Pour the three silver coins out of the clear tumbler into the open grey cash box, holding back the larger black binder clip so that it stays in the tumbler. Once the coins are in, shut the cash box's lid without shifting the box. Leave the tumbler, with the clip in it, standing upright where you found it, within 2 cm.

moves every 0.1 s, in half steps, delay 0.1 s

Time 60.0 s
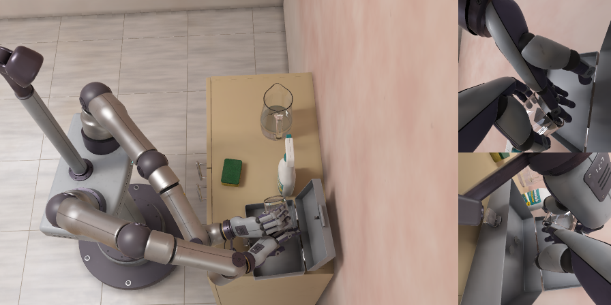C564 R529921357560578485546481587063t516577620i533659605m506655625r479647619 L526897385580521556450576542068t516494637i526410638m506410638r485410634

R493484489475498518500i500498503 L502502504473500518500i501510499r499503500
R493486491477500516500i500498503 L504506506475502518500t500478499i501510499r499503500
R491486491477502516500i500501499 L504506506475504516500i501510500r499503500
R491484493477504514500 L503506508475504514500i501510500r499503500
R494482495477504510500i500502497 L503506508475504512500i501510500r499503500
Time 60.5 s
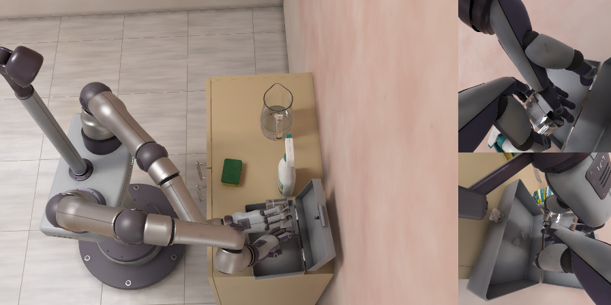C564 R526917354549581469546506588062t516577620i533656608m506655625r479647619 L527899386576544548440575526068t517494637i526410638m505410638r485410634

R494484499477504508500 L503506508477506510500i501510499r499503500
R494484499477504508500i500501499 L503506508477506508500i501510499r499503499
R496482500479504508500i500500501 L503506510477506508500i501510499r499503499
R494482501478506506500i500499502 L503506508476506506500i501510499r499503500
R494480504476506506500i500500501 L503506510476506506500i501510499r499503500
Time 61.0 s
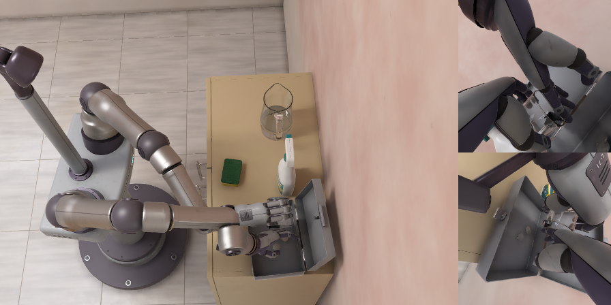C564 R524911352540576449548530582063t516577620i533658606m506655625r479647619 L528902388573562530433574511068t517494637i526410638m506410638r485410633

R496478504476504504500i500502498 L501506510474506506500i501510499r499503500
R501470506474502502500 L501500512470504505500i501510499r499503500
R503456506474498502500i500502497 L501488514468502503500i501510500r499503500
R505444510474494500500i500502497 L501480516466500501500i501510500r499503500
R505440512474494500500i500502497 L501476514466500501500i501510500r499503500
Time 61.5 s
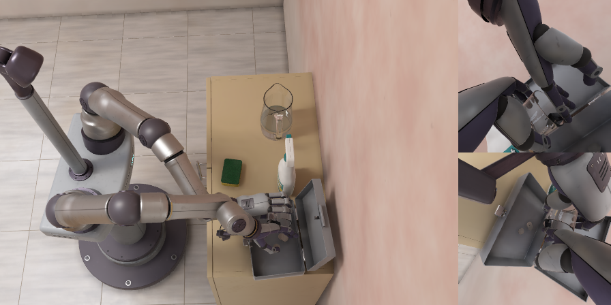C564 R524902353537563432548550572064t516577620i534660605m505655625r479647619 L528902390571570508431572493068t517494637i526410638m506410638r485410634

R505444510476494502500i500502497 L501478512468500503500i501510499r499503500
R506450503482492504500 L501482510470500503500i501510499r499503500
R505462492492490505500i500502497 L501486506476500502500t501478499i501510499r499503500
R506476477508488503500i500502497 L501490506484500501500i501510499r499503499
R507486463518488502500i500499500 L500494504490500501500i501510499r499503499
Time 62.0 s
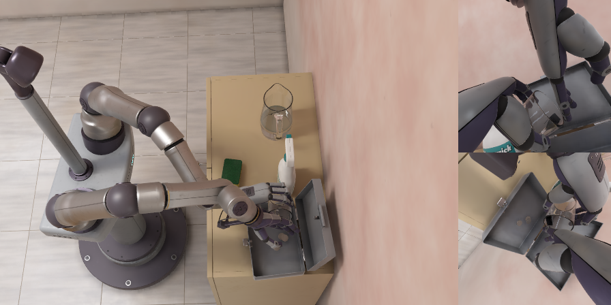C564 R525888353541554426541561568065t516577620i534662601m506655625r479647619 L528898392570570488429566474068t516494637i526410638m505410638r485410634

R509490459520488504500i500497504 L498496502492500501500i501510499r498503500
R509490463520488504500 L498494502492500501500i501510500r498503500
R511486463522486504500 L500492502490500501500i501510500r498503500
R511480469521486506500 L500492504488500501500i501510500r498503500
R510472477512486505500 L500490504486500499500i501510499r498503500
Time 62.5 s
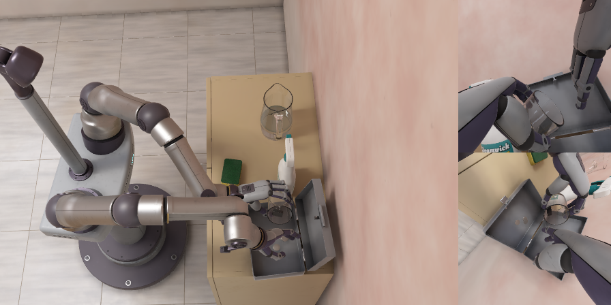C564 R528885343547568444529547583063t516577620i534659605m506655625r479647619 L528896392570570482429563468068t517494637i526410638m506410638r485410633

R507472487506490503500 L500490504486500499500i501510499r498503500
R503484494 Li501510499r498503500
Li501510499r498503500
Li501510499r498503500
Li501510499r498503500
Li501510499r498503500
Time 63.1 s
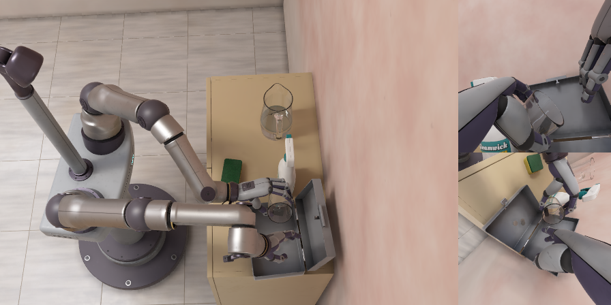C564 R529881341548572450523544587063t516577620i534659605m506655625r479647619 L528895393570568476429560463068t517494637i526410638m505410638r485410634

Li501510500r498503500
R502498502502502500500t501473513i496466526m500448515r505453516 L494500501498496500500i501510500r498503500
R507496507508508497500t502437517i493435533m500440513r505447515 L478500498492488497500i501510500r498503500
R511496517512514497500t502445514r504462509 L462502497486482495500i501510499r498503500
R514492525518518494500t500463504i497466508m500480498r501485501 L450504504481478492500i501510499r498503500
R519490531521522492500t499482500i499489501r501494500 L447504519481474490500i501510499r498503500
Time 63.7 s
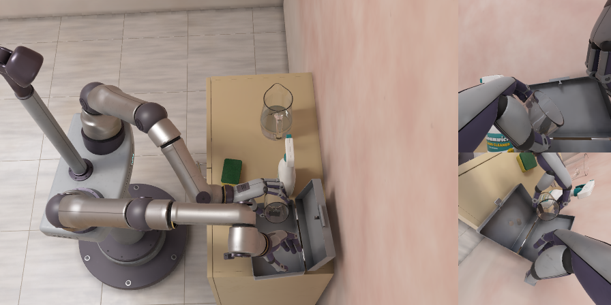C564 R531880343547574451529539587057t518528637i527604637m505599639r484599634 L524895392573565478433559454068t517494637i526410638m505410638r485410634

R520488528525524492500 L446502527479474488500i501510499r498503499
R523488530527524492500t499495499i500498500 L453500538477474486500i501510499r498503499
R521486530525524490500 L456500546479474484500i501510499r498503500
R521484530525522490500 L458500552479476484500i501510499r498503500
R520486528527522490500 L459500560476478482500i501510500r498503500
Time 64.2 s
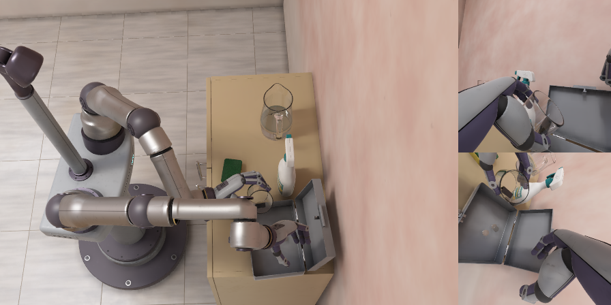C564 R536877351542581459551516585066t517511637i526593638m505593638r484594634 L511895401585551484455553429068t517494637i526410638m505410638r485410633

R520488528527522490500 L464498567476478482500i501510500r498503500
R517484529527522490500 L464500573476480482500i501510500r498503500
R516486527527522490500 L466504577476480482500i501510499r498503500
R516488527529522491500 L467506579476482482500i501510499r498503500
R518490527529522491500 L472506575479484484500i501510499r498503500
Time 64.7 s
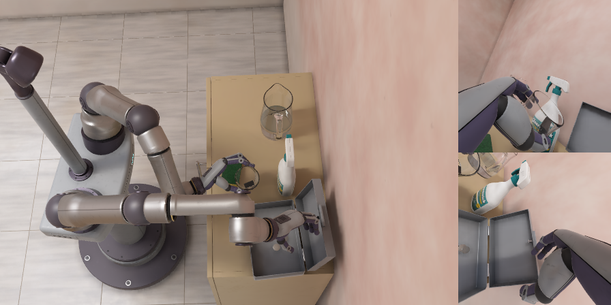C564 R541874360543586472568489572066t517511636i526592638m506593638r484594634 L501895420594533492478541411068t517494637i526410638m506410638r485410633

R518488527529520491500 L479508562483488487500i501510499r498503500
R516490527530520493500 L486508543489490493500i501510499r498503500
R518492527530520495500 L492502521i501510499r498503500
R520494528530520495500 L499500506498498500500t502478499i501510499r498503500
R523500530530520497500 Li501510500r498503500
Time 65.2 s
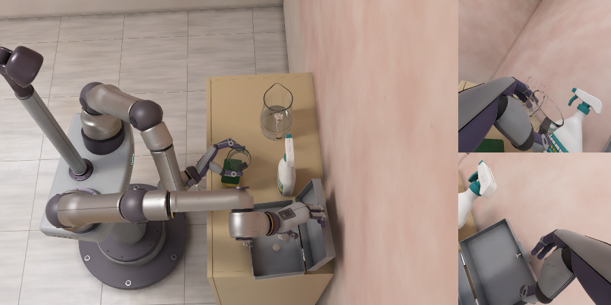C564 R546871368544589488580467551066t517511636i526592638m506593638r484594634 L496896435597522497491530405068t516494637i526410638m506410638r485410634

R525502530530518499500 Li501510500r498503500
R529508532532518501500 Li501510499r498503500
R529514536531518505500 Li501510499r498503500
R531520535527516508500 Li501510499r498503500
R529524532523514508500 Li501510499r498503500
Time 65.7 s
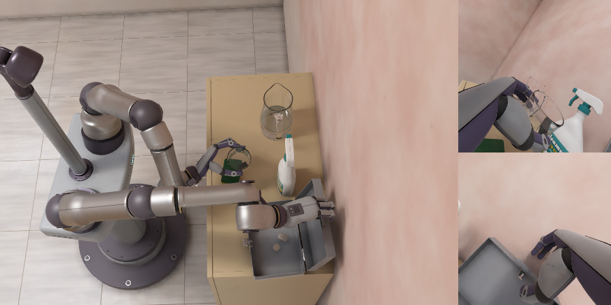C564 R553873378543590507587457524066t517511636i526592638m505593638r484594634 L496897435597523497491529405068t516494637i526410638m506410638r485410634

R522526524517512509500 Li501510499r498503500
R513518515509510507500 Li501510499r498503500
R507510507 Li501510500r498503500
Li501510500r498503500
Li501510500r498503500
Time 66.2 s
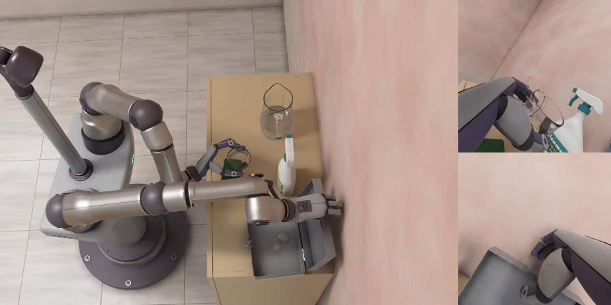C564 R558878384538591515591461509066t517511636i526592638m506593638r484594634 L496897435597523498491529405068t516494637i526410638m506410638r485410634

Li501510499r498503500
Li501510499r498503500
Li501510499r498503500
R500506498 Li501510499r498503500
R500526498 Li501510499r498503500
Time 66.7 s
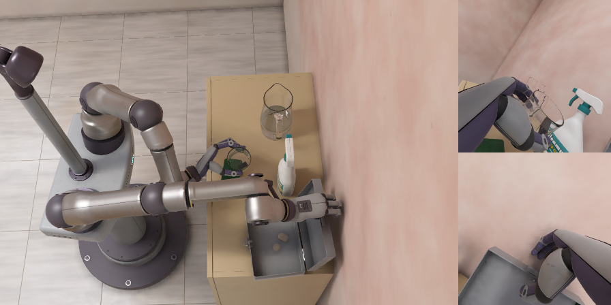C564 R558878384538591515591460510066t517511636i526592638m505593638r484594634 L496897435597523497491529405068t517494637i526410638m506410638r485410634

R498540496 Lt502478499i501510499r498503500
R498542498502500500500 Li501510499r498503500
R500538498 Li501510500r498503500
R498530498 Li501510500r498503499
R490516499 Li501510500r498503499
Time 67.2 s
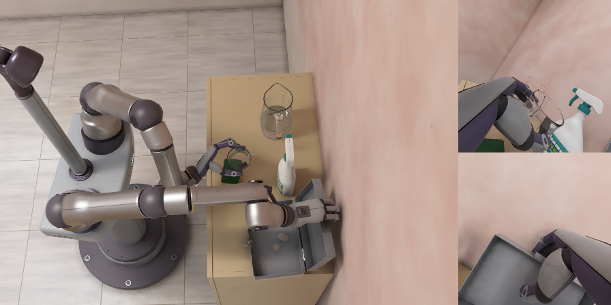C564 R558887383538591516591460509066t517511636i526592638m505593638r484594634 L496897435597523497491529405068t517494637i526410638m506410638r485410634

R482500498500498502500 Li501510499r498503500
R472490496500496504500 Li502510499r498503500
R459482495501494506500 Li502510499r498503500
R447476494503492510500 Li502510499r498503500
R439476493505488514500 Li502510499r498503500
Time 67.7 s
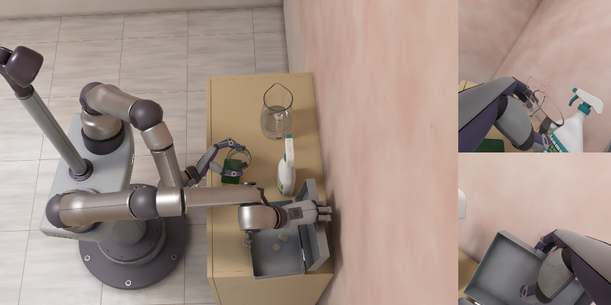C564 R550886382534592518592463512066t517511636i526593638m506593638r484594634 L496897435597523497491529405068t517494637i526410638m505410638r485410633

R433480494505486514500i500498500 Li502510499r498503500
R429490494505484508500 Li502510500r498503500
R435498495504484500500 L497500506498500498500i502510500r498503500
R450506496503488490500 L492504523494496497500i502510500r498503500
R462512497503492484500 L487508539490492495500i502510499r498503500
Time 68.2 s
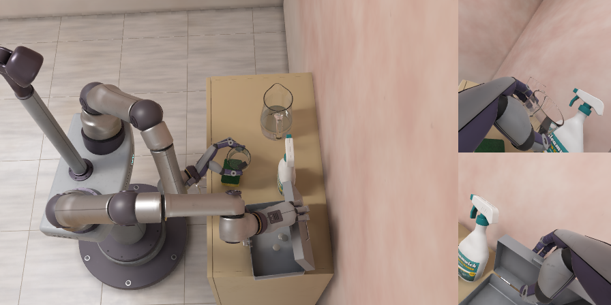C564 R532883381527593525592467523065t517511636i526592638m506593638r484594634 L495897436598522497491528404068t517494637i526409638m505410638r485410633

R470512497502494482500i500501500 L484510546490492495500i502510499r498503500
R472512498503494484500 L482512550488492495500i502510499r498503500
R476512496503494486500 L480516552488490495500i502510499r498503500
R478512498503492486500 L482518550488490497500i502510499r498503500
R478512498503492486500 L482518546488490499500i502510499r498503500
